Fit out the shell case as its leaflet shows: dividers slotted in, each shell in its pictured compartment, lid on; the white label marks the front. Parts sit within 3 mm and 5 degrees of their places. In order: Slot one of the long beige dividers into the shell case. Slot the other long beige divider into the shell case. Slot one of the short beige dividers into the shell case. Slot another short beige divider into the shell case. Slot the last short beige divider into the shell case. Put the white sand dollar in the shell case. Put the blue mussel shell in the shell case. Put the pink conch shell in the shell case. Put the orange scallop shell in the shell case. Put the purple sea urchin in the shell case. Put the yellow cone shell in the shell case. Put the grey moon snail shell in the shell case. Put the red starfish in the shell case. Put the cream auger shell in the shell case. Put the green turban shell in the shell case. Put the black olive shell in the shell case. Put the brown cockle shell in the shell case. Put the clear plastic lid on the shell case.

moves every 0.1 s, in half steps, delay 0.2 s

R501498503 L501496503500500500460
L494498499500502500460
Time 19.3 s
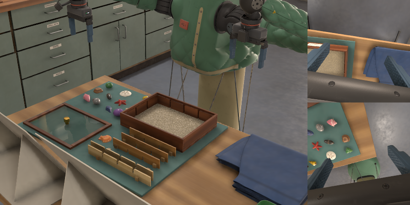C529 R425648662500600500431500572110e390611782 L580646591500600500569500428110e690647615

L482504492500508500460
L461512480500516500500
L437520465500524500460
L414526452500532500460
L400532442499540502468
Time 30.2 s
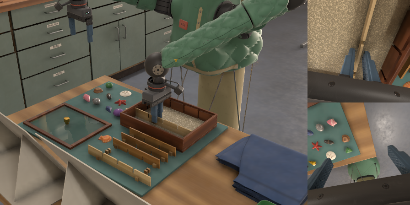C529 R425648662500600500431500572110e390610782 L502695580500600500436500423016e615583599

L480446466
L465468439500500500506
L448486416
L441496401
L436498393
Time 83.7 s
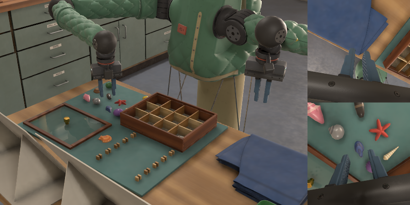C529 R454694615500600500595500531037e394636727 L581652532500600500409500540016e683637595

R501540498500498500500
R500532500
R501518503
R501508503
hold
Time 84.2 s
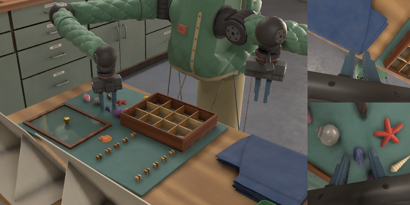C529 R454705614500600500595500532037e394642725 L581653532500600500409500540016e683637595

R501498503500500500485
hold
hold
hold
hold
hold
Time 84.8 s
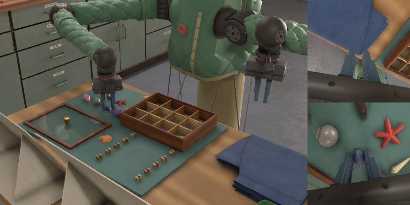C529 R454705614500600500595500532025e394642725 L581653532500600500409500540016e683637595

R499486502500500500496e506492490
R503468499
R512440491500496500500
R525424480500490500500
R546428459500482500500
R564444439500474500500
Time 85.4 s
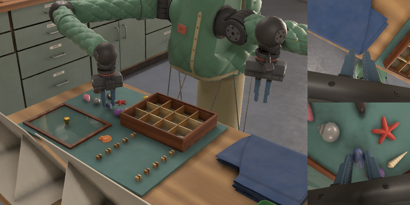C529 R457695611500600500594500535025e396636722 L581652532500600500409500540016e684637595

R581470424500468500500
R588488416500466500500
R594496413498464499500
R593496417498464499500
R583496425497468501500
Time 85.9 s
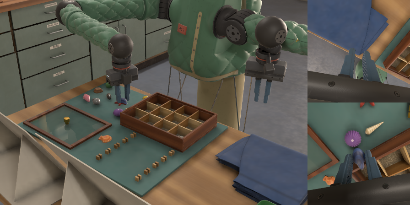C529 R475688593500600502582499557025e413633699 L581653532500600500409500540016e683637595

R574498434497472501500
R551498453497478501500
R528498474498488499500
R513496489498494499500
hold
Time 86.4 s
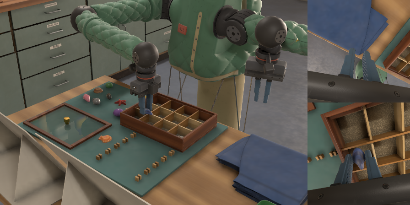C529 R494688576500600501565500576025e428634684 L581653532500600500409500540016e683636595

hold
hold
R501508503
R501518503
R500532504
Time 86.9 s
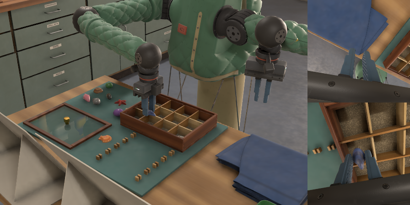C529 R495688575500600500564500577025e429634684 L581652532500600500409500540016e683637595

R500540504
R500542504
R501538503
R501530503
R501522503
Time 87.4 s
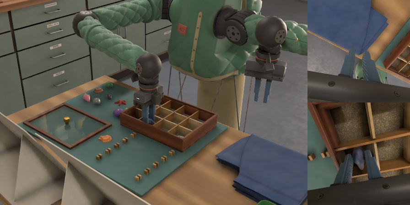C529 R495699575500600500564500577025e428640683 L581653532500600500409500540016e683637595

R498510503
R498502503500500500510
R499498502500500500503
hold
hold
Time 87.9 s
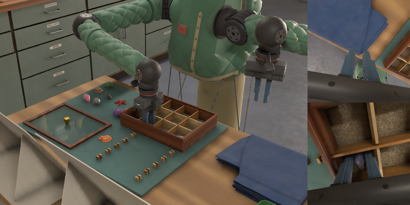C529 R495702575500600500564500577025e428642683 L581652532500600500409500540016e683637595

hold
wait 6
R500484504
R498468503
R494442506
R488426514500502500500
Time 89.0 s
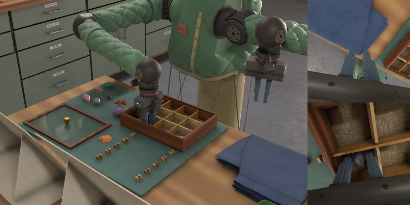C529 R494700575500600500564500577028e428640684 L581653532500600500409500540016e683637595

R472428530500506500500
R453442547500508500500
R431466567500512500500
R414484580500516500517
R408494586500518500500
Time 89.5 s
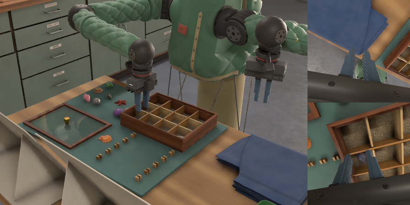C529 R482685587499600500570500572028e419633693 L581652532500600500409500540016e683636595

R411496585501516498500e434502582
R407498588501516498500
R407498588502518501500
R407498588502518501500
R405496589500518500500
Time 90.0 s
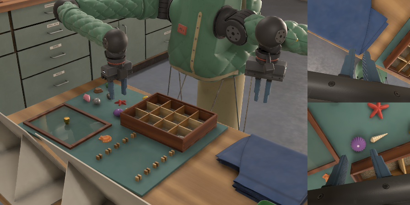C529 R458685609500600500580500560045e400632718 L581652532500600500408500540016e684637595

R405496589500518500500
R409496584502516501500
R421498575502514501500e469502579
R431498567500512500500
R452496549500510500500
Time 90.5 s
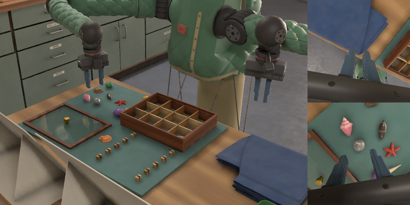C529 R437685628500600500587500549045e387633745 L581652532500600500409500540016e684637595

R470498529
R488498514
hold
hold
hold
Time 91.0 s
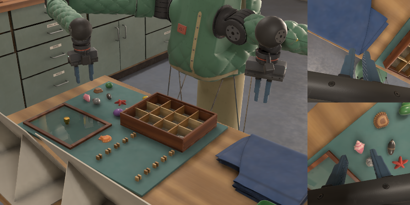C529 R429685635500600500589500545045e384633753 L581653532500600500409500540016e683637595

R501510503
R502526501
R501544498
R501552498
R503554499
R503550499
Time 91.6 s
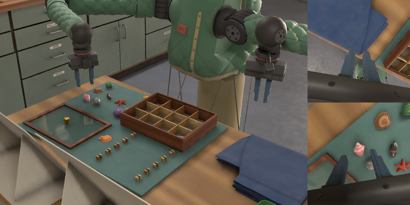C529 R429693635500600500589500545045e384638753 L581653532500600500409500540016e683637595

R503538499
R502530501
R501516503
R499506502
hold
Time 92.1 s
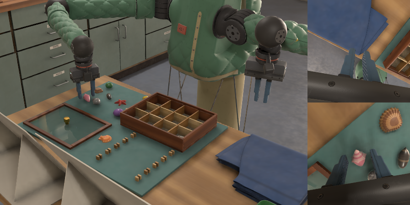C529 R430703634500600500589500545045e384643752 L581653532500600500409500540016e683637595

R501498503501500498500
R501496503501500498484
hold
hold
hold
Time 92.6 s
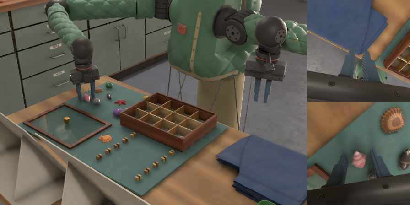C529 R430703634500600501589499545045e384643752 L581653532500600500409500540016e683637595

hold
hold
R501486503500500500496e503490490
R501468503
R506442497
R513426489
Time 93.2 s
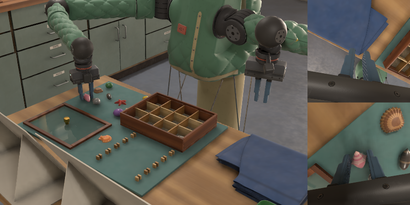C529 R430701634500600501589499545032e384641752 L581653532500600500409500540016e683637595

R531428474500496500500
R549444457500492500500
R573466435500488500500
R585486426499486502500
R592496421499486502500e550496390
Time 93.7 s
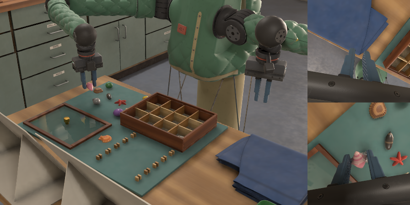C529 R438686626501600501588499548032e389634739 L581652532500600500409500540016e683637595

R594496418498486499500e558496388
R597496417498486499500e563502387
R593498419498486499500
R597498417498484499500
R595498416497484501500
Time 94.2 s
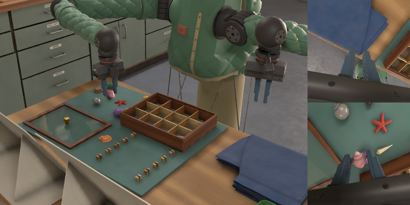C529 R465686602500600501580499560032e403632712 L581652532500600500409500540016e683637595

R594496418497486501500
R597496417498486499500
R594496418500486500500
R593496419497486501500
R583496430497486501500
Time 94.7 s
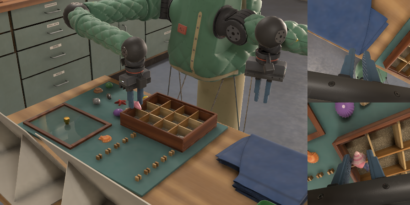C529 R490686579500600502571499570032e425633687 L581653532500600500409500540016e683637595

R571496439498488499500
R548496458498492499500
R530496475
R513496489497498501500
hold
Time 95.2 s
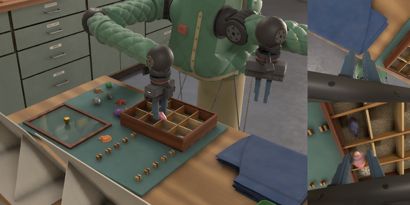C529 R506686565500600501565499576032e442633674 L581653532500600500409500540016e683636595

hold
hold
hold
hold
R500500504
R500506504
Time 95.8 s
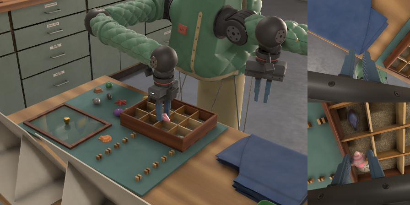C529 R507686564500600500564500577032e443633674 L581653532500600500409500540016e683636595

R502522505
R502536505
R502546505
R500546504
R500536504
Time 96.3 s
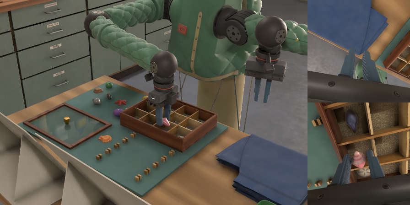C529 R507695565500600500564500577032e442637674 L581653532500600500409500540016e683636595

R500528504
R501514503
R499506502500500500510
R499498502500500500503
hold
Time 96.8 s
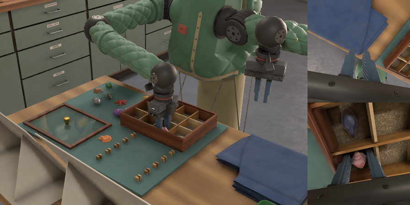C529 R507701565500600500564500577037e442641674 L581652532500600500409500540016e683636595

hold
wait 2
R500492504
R502486505
R503474504
R501460503
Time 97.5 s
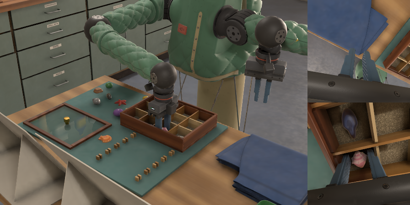C529 R507700565500600500564500577035e441640674 L581653532500600500409500540016e683636595

R496436503500502500500
R487416502500504500500
R463420500500508500500
R436440499500514500524
R403466496500522500500
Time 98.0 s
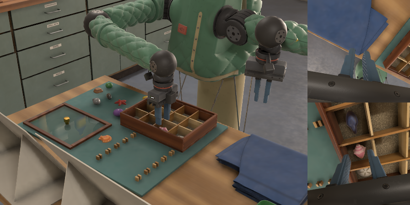C529 R505686565500600500566500575035e441632675 L581652532500600500409500540016e683636595

R379486494500528500500
R368498495500530500500
R369500496500530500500
R378510496500528500500
R391518499499524502500
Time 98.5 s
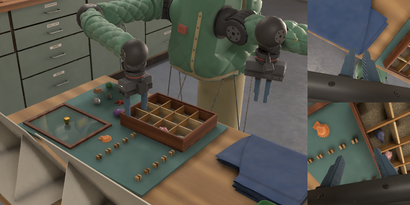C529 R474680563501600501582499557059e431631683 L581653532500600500409500540016e683636595

R420520499499518502500
R452514500499512502500
R481506501
hold
hold
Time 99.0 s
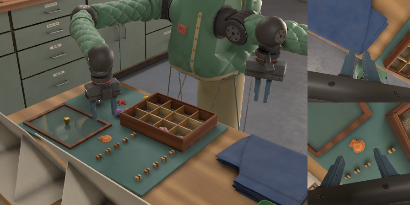C529 R455685562500600501590500544059e426633686 L581653532500600500408500540016e684637595

hold
R499510502
R500528500
R504546497
R506554494
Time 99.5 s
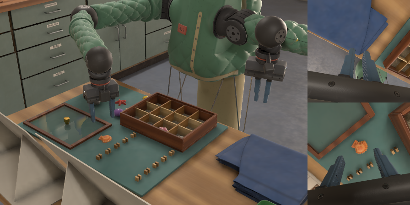C529 R455688562500600500590500544059e426635686 L581652532500600500409500540016e683637595

R506558494
R503552495498502499497
R503542499
R502530501500500500497
R501516503
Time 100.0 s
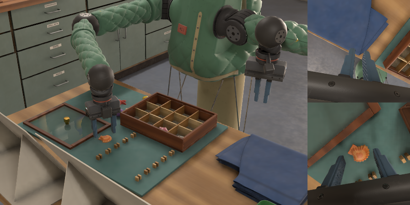C529 R456703560500600500590500543053e427643684 L581653532500600500409500540016e683637595

R501508503500500500497
hold
R501498503500500500497
hold
R501498503500500500497
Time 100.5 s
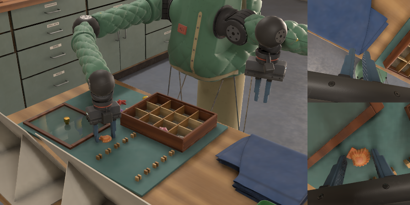C529 R456705560500600501590500544047e428644684 L581652532500600500409500540016e683637595

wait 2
R500486504498498499500
R505468507498494499497
R515440518497482501500
R530422528496464500500
R546422544493440501500
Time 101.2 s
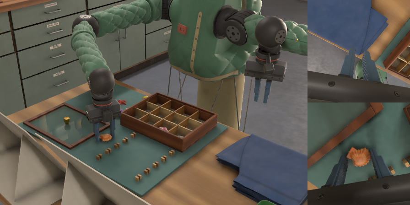C529 R457701560500600500589500546045e426641685 L581653532500600500409500540016e683637595

R561438559492422502500
R572462568491410504500
R574484569491406504500
R570496564490412506500
R558498556492426507500
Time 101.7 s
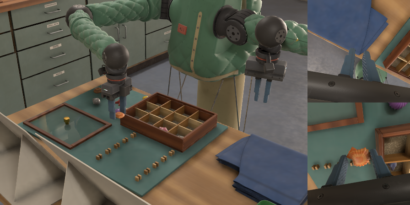C529 R472687574500600492543507590045e417634694 L581652532500600500409500540016e683637595

R542498540495448504500
R528498525496468503500
R514498512498486499500
R503498506500496500500
hold
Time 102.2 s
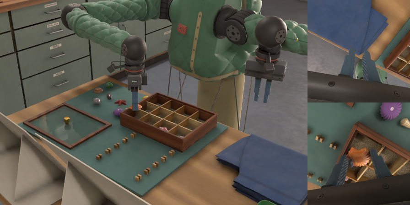C529 R483686584501599486494514599045e414635698 L581652532500600500409500540016e683637595

hold
R499510502501500498500
R499522502
R498528503
R500522504
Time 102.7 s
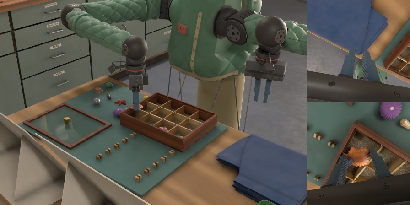C529 R483688584501599487493514599045e414637698 L581652532500600500409500540016e683637595

R501514503
R501508503
R500504509
R499502513
R499500511508500502500
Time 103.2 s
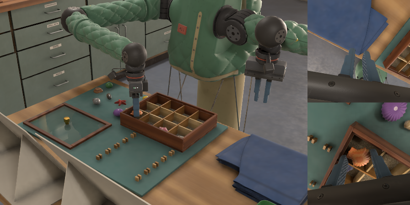C529 R483694584501599487493513599045e413639698 L581652532500600500409500540016e683637595

R499502506517500503500
R501504503518500501500
R501504503516500500500
R500508500
R499510497504500500500
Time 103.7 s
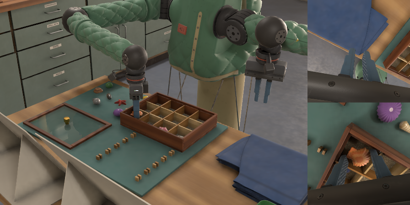C529 R483695585501600498493502600045e416639695 L581653532500600500409500540016e683637595

R501514498502500501500
R502516501
R501516503
R499510502
R499504502
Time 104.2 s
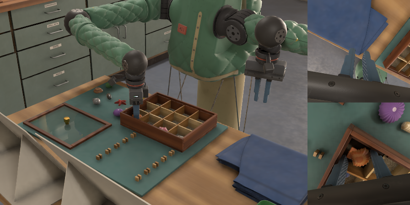C529 R483699585500600501493500600045e417641693 L581652532500600500409500540016e683637595

R501500503500500500504
hold
hold
hold
hold
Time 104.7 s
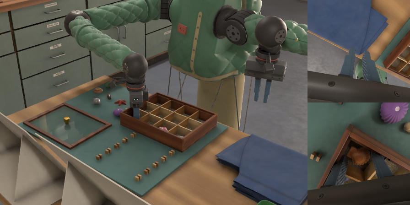C529 R483701585500600501493499600049e417641693 L581652532500600500409500540016e683637595

hold
R500498500498500499490
R500498500498500499490
R499498502500500500493
hold
R501490503
R501478503
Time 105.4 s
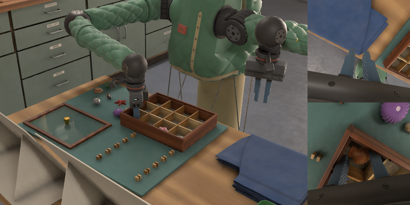C529 R483701585500600500493500600040e417641693 L581653532500600500409500540016e683637595

R501458503
R501438503
R493430508
R483442518
R465462531
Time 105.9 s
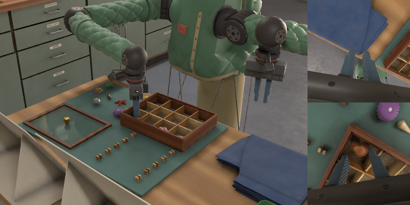C529 R483689585500600500493500600040e417636694 L581652532500600500409500540016e683637595

R444482547500502500500
R433494559500502500514
R429498561500502500500
R442496550500502500500e466504545
R463498534e481502526
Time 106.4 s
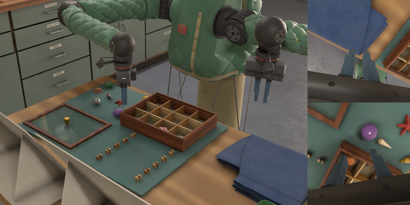C529 R467685598500600500494500600054e406634707 L581652532500600500409500540016e683637595

R480496519
R492498509
hold
hold
hold
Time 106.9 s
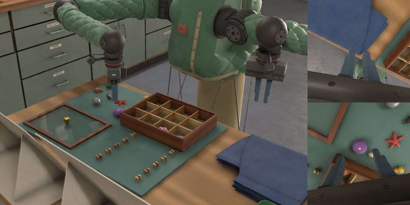C529 R463685601500600500494500600054e402633713 L581653532500600500408500540016e684637595

R501508503
R503522502
R507540504500502500500
R510550503
R510554503
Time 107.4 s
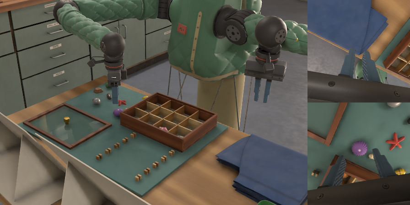C529 R464692601500600500495500600054e402636713 L581652532500600500409500540016e683637595

R507548504
R504538505
R503526504
R501514503
R501506503
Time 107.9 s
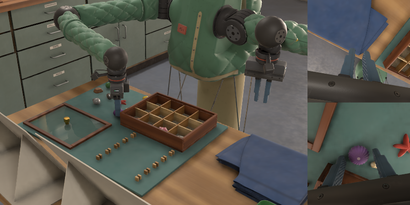C529 R465702602500600500495500600054e402642712 L581652532500600500409500540016e683637595

hold
R501498503500500500486
hold
hold
hold
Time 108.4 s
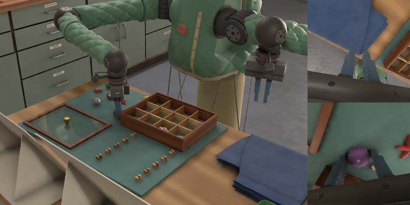C529 R465703602500600500495500600042e402643712 L581652532500600500409500540016e683637595

hold
R499496502500500500497
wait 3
R501484503
R501468503
R503440502
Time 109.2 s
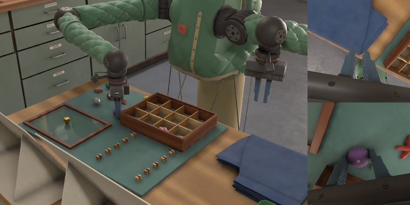C529 R465702602500600500495500600042e403642712 L581653532500600500409500540016e683637595

R510422499
R527424488
R548446476
R575470460500498500500
R597486449
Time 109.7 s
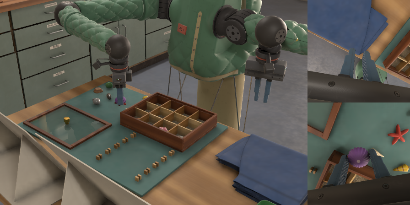C529 R471687599500600500495500600042e406634707 L581652532500600500409500540016e684637595

R612496443500498500500e579498411
R613496442499498502500
R612496443499498502500
R612496443498498499500
R616496441498496499500
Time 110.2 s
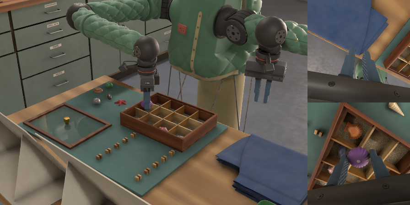C529 R501686582500600501493499600042e425632687 L581653532500600500409500540016e683637595

R613498442
R603498447
R586496457
R562496471498498499500
R537496484
